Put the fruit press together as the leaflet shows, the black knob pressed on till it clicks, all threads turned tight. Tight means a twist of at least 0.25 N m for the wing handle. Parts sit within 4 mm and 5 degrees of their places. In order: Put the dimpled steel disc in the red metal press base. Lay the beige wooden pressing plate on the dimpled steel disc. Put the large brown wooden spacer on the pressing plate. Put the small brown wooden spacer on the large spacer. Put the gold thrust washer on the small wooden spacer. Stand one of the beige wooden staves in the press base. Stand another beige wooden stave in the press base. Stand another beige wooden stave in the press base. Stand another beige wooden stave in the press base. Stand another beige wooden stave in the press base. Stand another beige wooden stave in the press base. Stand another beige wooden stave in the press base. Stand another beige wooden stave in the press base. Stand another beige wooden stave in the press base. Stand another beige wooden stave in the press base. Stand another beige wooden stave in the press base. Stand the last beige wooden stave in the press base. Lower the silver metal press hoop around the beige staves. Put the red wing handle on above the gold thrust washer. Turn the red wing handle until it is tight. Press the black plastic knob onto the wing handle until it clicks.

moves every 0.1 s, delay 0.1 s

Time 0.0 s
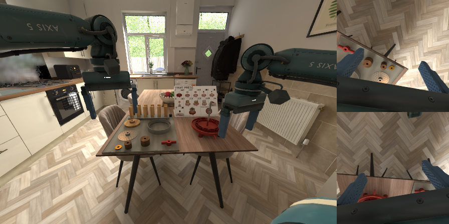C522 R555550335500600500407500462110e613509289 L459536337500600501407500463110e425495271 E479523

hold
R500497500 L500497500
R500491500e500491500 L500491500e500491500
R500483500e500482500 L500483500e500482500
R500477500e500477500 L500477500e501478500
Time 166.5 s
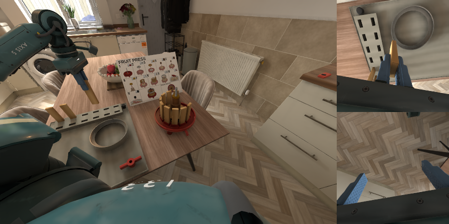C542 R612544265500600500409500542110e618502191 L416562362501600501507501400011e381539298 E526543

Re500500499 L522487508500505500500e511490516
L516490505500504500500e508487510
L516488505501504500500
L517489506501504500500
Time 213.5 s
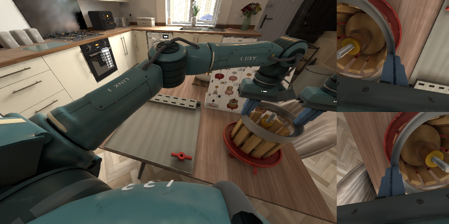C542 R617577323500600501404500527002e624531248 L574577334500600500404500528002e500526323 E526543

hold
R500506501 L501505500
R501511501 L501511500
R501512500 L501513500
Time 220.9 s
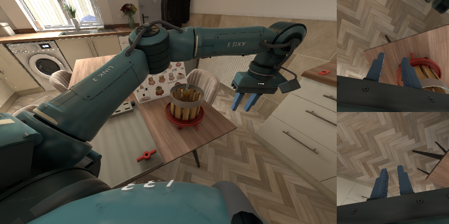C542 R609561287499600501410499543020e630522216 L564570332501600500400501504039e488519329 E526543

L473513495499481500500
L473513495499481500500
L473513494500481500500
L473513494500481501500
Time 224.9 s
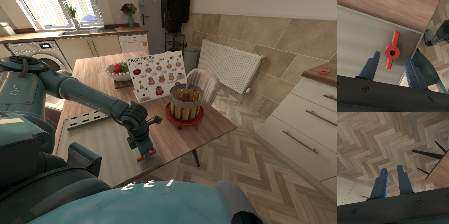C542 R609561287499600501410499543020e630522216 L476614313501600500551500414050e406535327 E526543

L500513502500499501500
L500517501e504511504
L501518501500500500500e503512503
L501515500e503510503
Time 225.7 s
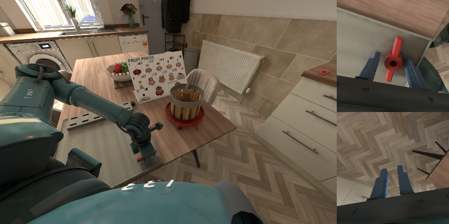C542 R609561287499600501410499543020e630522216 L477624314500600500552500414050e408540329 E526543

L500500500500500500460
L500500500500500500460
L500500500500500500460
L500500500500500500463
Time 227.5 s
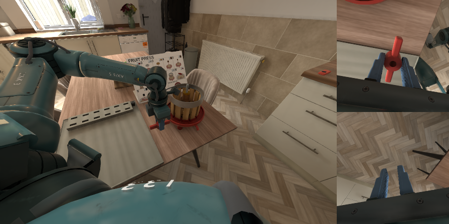C542 R609561287499600501410499543020e630522216 L493593337500600501541501409032e417527333 E526543

L525466535500505500500
L526465535501505499500
L526466536501505499500
L526468537500506500500e535487505
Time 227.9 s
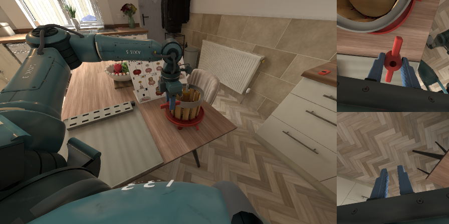C542 R609561287500600501410499543020e630522216 L504578352501600500534500406032e428521336 E526543

L528472538500506500500e538488504
L529475540501506500500
L528482540501505500500
L527489538501504500500
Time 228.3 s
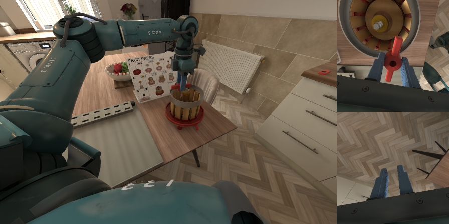C542 R609561287500600501410499543020e630522216 L516567369500600500525500403032e445517338 E526543

L521497530501503500500
L514501520501502500500
L506501511
hold
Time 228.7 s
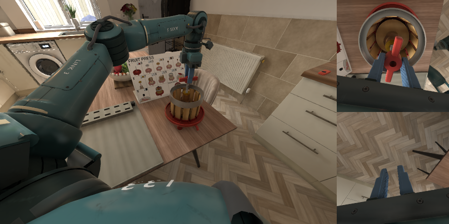C542 R609561287499600501410499543020e630522216 L525565380500600500520500402032e462518338 E526543

hold
hold
L499505499
L499509498
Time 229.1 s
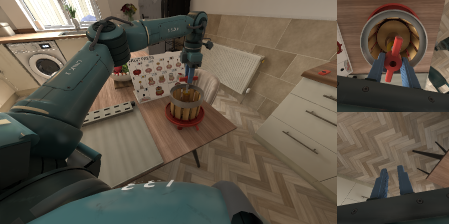C542 R609561287499600501410499543020e630522216 L525566381500600501521501402032e463519338 E526543

L499510499
L500507500
L500504500
hold
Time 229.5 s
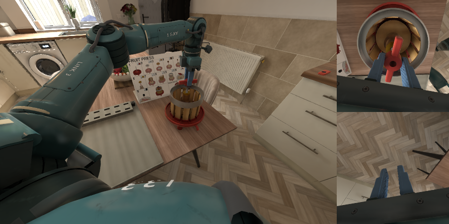C542 R609561287499600501410499543020e630522217 L525569380500600501521501402032e462520339 E526543

hold
hold
L500506500
L500513500
L500517500
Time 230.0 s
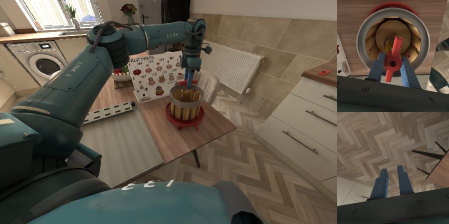C542 R609561287499600501410499543020e630522217 L525571380500600501521501402032e461521339 E526543

L500516500
L500513500
L500509500500504500500
L500505500500523500500
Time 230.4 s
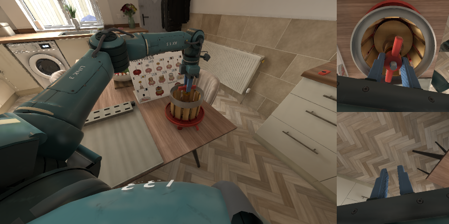C542 R609561287499600501410499543020e630522216 L525578380500600501521501402032e461524340 E526543

L500502501500539500500
L500502501500530500500
hold
hold
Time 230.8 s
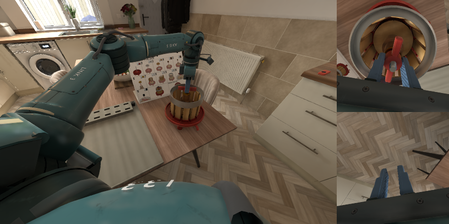C542 R609561287499600501410499543020e630522217 L525578380500600501482501402032e460525340 E526543

hold
L500503501500500500540
L500503501500500500540
L500502500500500500540
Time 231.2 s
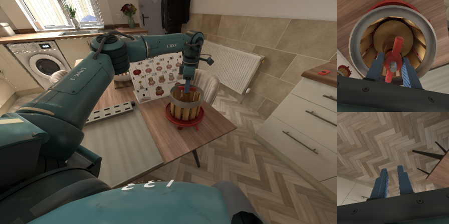C542 R609561287499600501410499543020e630522217 L525579380500600501480501402040e460525340 E526543

L500499499500501500540
L500499500500501500540
L500500500500500500532
hold
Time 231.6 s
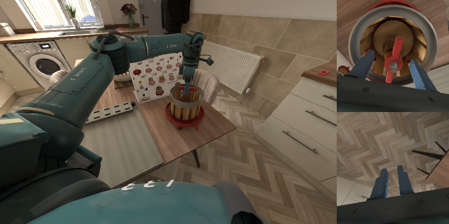C542 R609561287499600501410499543020e630522216 L524579381500600501480501402072e460526340 E526543

hold
hold
hold
L500500497
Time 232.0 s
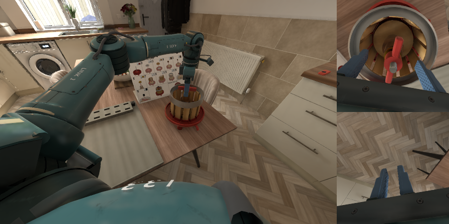C542 R609561287499600501410499543020e630522216 L524579380500600501480501402094e460526340 E526543

L498500490
L506499486500499499500
L521499485500498499500
L526500480500497500500e516494496
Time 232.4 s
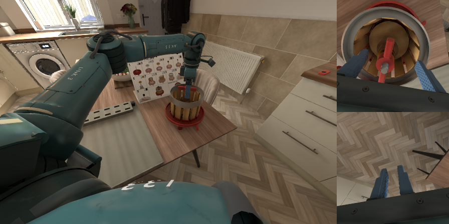C542 R609561287500600501410499543020e630522216 L527579376501600501481501402094e459525340 E526543

L519501471500496501500e507493497
L505500466500496500500
L491500466500496500500
L480500472500496500500
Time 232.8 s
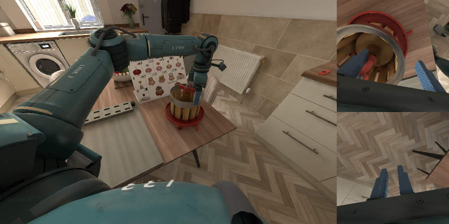C542 R609561287499600501410499543020e630522216 L532579363500600501486501401094e461523339 E526543

L471500482499496500500
L467500496499497500500
L467500509499497500500
L473500521499496500500
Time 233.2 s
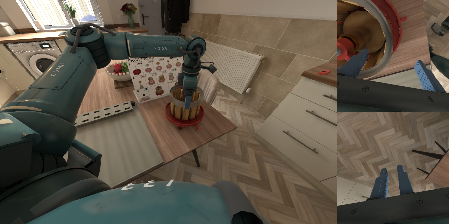C542 R609561287499600501410499543020e630522216 L520579358501600501491501400094e447521339 E526543

L483500530500496500500
L496501535500496500500
L509501535500496501500
L522500529500496501500
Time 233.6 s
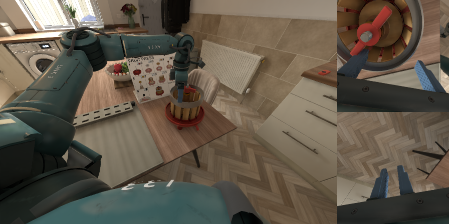C542 R609561287499600501410499543020e630522217 L515579371501600500497500400094e444523340 E526543

L532500519501496500500
L537500506501497500500
L537500494501497500500
L531500481501496500500e522495495
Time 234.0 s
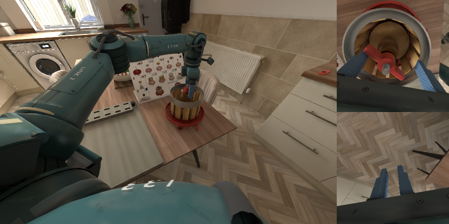C542 R609561287500600501410499543020e630522216 L528579377500600500503500400094e461525340 E526543

L522500471500496499500
L510499466500497499500
L496499465500497499500
L483499470500496500500
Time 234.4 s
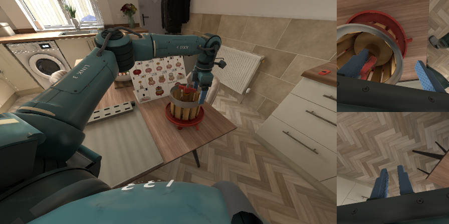C542 R609561287499600501410499543020e630522216 L536579364501600501509501400094e465523338 E526543

L473500479500496500500
L467500492500497500500
L466500505499497500500
L471500518499496500500
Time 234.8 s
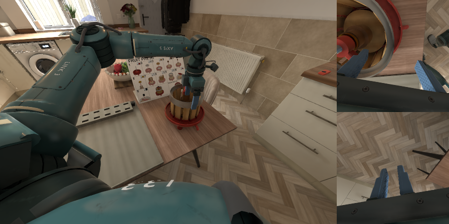C542 R609561287499600501410499543020e630522217 L524579358501600501514501401094e451521339 E526543

L480500528499496501500
L492501534500496501500
L505501536500496500500
L518500531500496500500
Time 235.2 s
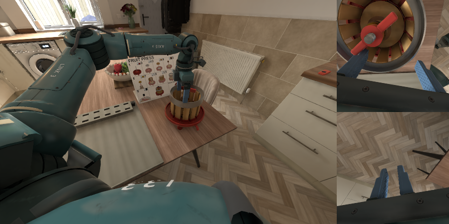C542 R609561287499600501410499543020e630522217 L517579370501600501520500402094e446522340 E526543

L529500523500496500500
L536500511501496500500
L538500498501497500500
L533500485501497500500
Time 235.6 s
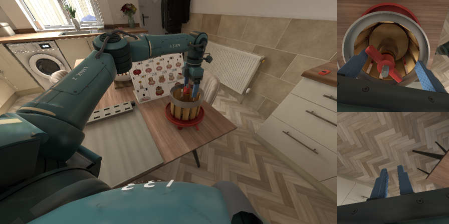C542 R609561287500600501410499543020e630522216 L530579378501600500526500403094e463525339 E526543

L525500474501496500500
L513500467501496499500e496489499
L501499464500497499500e484488501
L487499468499497500500
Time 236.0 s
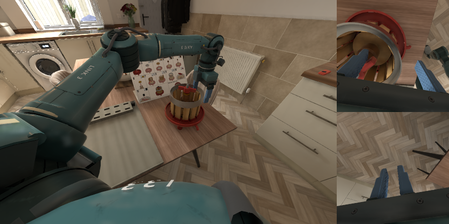C542 R609561287499600501410499543020e630522216 L539579366501600501531501405094e469523338 E526543

L475500477500496500500
L468500489500496500500
L465500501499496500500
L469500514499496500500
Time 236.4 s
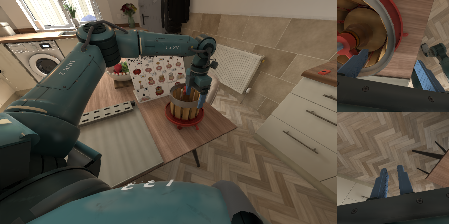C542 R609561287499600501410499543020e630522217 L528579358501600501536501407094e456520339 E526543

L477500526500496500500
L489500533500497501500
L500500537500496501500
L514500534500496500500
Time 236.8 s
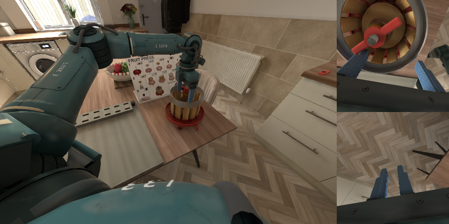C542 R609561287499600501410499543020e630522217 L520579370501600501541500409094e449521340 E526543

L526500527500496500500
L534500515500496500500
L538501501501497500500
L535500488501497500500
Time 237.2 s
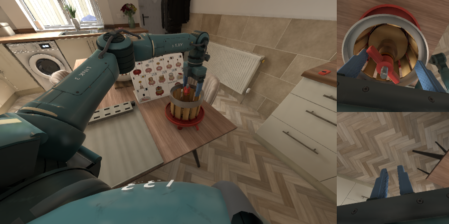C542 R609561287500600501410499543020e630522216 L531579379501600500547499412094e465524339 E526543

L528500477501497500500
L517500470501496500500
L505500466500496500500
L497499472e484490502
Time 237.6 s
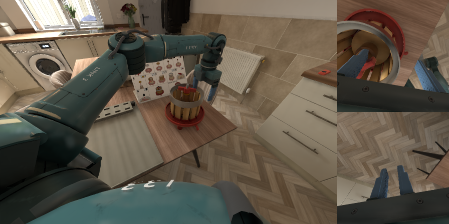C542 R609561287499600501410499543020e630522216 L542579369500600501552501414094e473524337 E526543

L497499486
L499500497500499500500
hold
hold
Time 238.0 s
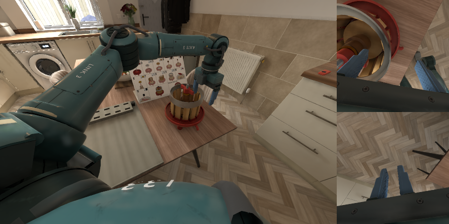C542 R609561287499600501410499543020e630522216 L541579363500600501553501415094e469521337 E526543

L487500492500499500500
L474500485500497500500
L466500492499496500500
L466500503499496500500
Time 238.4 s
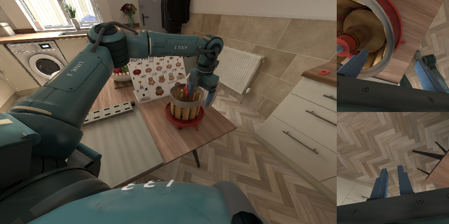C542 R609561287499600501410499543020e630522216 L533579359501600501555501417094e462520338 E526543

L471500517500496500500
L479500528500496500500
L490500535500496500500
L503500537500496500500
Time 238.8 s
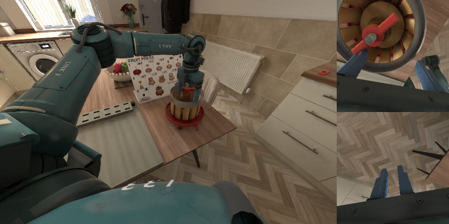C542 R609561287499600501410499543020e630522217 L522579368501600501560500420094e452521339 E526543

L517500533500496501500
L528500525500497501500
L534500509501497500500
L532500497501497499472
